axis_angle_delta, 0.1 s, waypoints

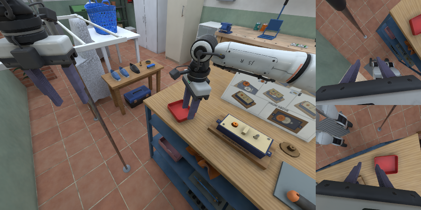R 508 -113 988, 0 0 -100, 98 21 0, 54. L 410 270 1129, 0 0 -100, 17 -98 0, 64. Camera 152 3 1370, 71 2 -70, 3 -100 0

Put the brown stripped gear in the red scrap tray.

right position: -0.6 -2.7 -0.1
left position: 0.0 0.0 0.0
